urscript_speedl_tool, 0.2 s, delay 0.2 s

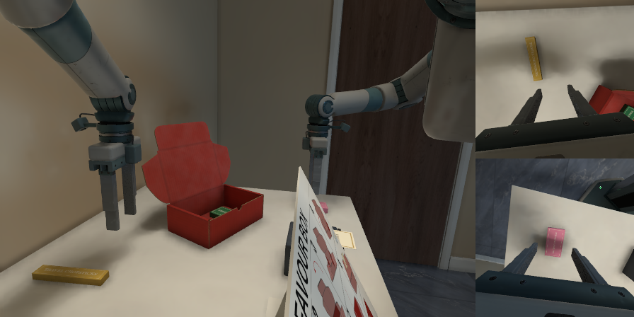R 254 310 937, 0 100 0, -14 0 -99, 89. L -245 274 600, 0 100 0, 11 0 99, 66. Base. Camera 393, 0 23 97, 100 -2 0

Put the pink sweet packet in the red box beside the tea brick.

speedl(in_tool([0.003, -0.005, 0.124, 0.00, 0.00, 0.00]), a=5) # right
rq_move(86) # right
speedl(in_tool([0.000, 0.000, 0.000, 0.00, 0.00, 0.00]), a=5) # left
rq_move(123) # left
set_base([0.000, 0.000, 0.00])
